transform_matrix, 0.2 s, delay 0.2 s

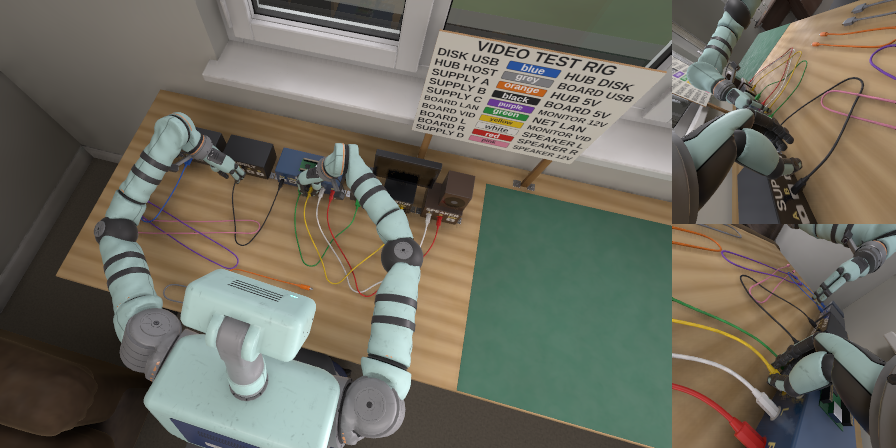R 634 65 797, -3 1 -100, -10 100 1, 5, tips 17 32 104, 22 50 107, 4 49 106. L 595 279 850, 6 0 -100, 2 100 0, 20, tips 13 -23 105, 20 -56 105, 5 -56 106. Base. Camera 169 -156 1792, 36 11 -93, 27 -96 -1
right matrix: -0.995 -0.097 -0.035 0.634 -0.098 0.995 0.009 0.065 0.034 0.012 -0.999 0.797; gripper: 0.005; thumb: 0.017 0.032 0.104; index: 0.022 0.050 0.107; middle: 0.004 0.049 0.106
left matrix: -0.998 0.020 0.059 0.595 0.020 1.000 -0.005 0.279 -0.059 -0.003 -0.998 0.850; gripper: 0.020; thumb: 0.013 -0.023 0.105; index: 0.020 -0.056 0.105; middle: 0.005 -0.056 0.106
base: 0.000 0.000 0.000

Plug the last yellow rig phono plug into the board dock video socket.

right matrix: -0.996 -0.088 -0.026 0.642 -0.088 0.996 0.004 0.065 0.026 0.006 -1.000 0.794; gripper: 0.000; thumb: 0.014 0.049 0.097; index: 0.018 0.036 0.101; middle: 0.004 0.038 0.100
left matrix: -0.998 0.020 0.057 0.595 0.020 1.000 -0.004 0.279 -0.057 -0.003 -0.998 0.850; gripper: 0.021; index: 0.021 -0.056 0.105; middle: 0.005 -0.056 0.105
